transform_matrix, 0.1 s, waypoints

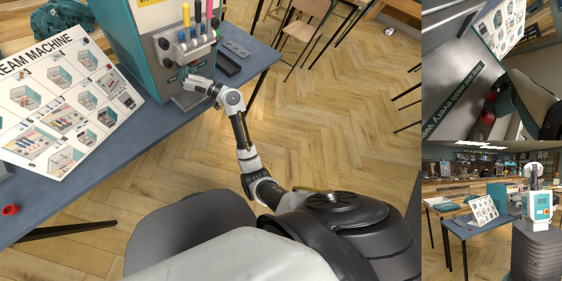R 650 -120 893, 95 13 27, -13 99 0, 14, tips 16 26 124, 15 65 125, 7 45 63, -10 43 56, -22 42 51. Base. Head -20 52. Camera 160 -29 1245, 40 -21 -89, -33 -94 7
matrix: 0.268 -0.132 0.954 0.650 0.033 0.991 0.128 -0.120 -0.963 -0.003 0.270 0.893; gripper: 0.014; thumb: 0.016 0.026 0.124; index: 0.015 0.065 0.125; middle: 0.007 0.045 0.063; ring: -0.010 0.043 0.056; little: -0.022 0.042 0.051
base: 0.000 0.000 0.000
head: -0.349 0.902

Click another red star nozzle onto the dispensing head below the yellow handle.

matrix: 0.257 -0.134 0.957 0.648 0.037 0.991 0.129 -0.120 -0.966 0.003 0.260 0.898; gripper: 0.000; thumb: 0.016 0.036 0.121; index: 0.017 0.054 0.122; ring: -0.011 0.042 0.056; little: -0.021 0.041 0.052
head: -0.360 0.901
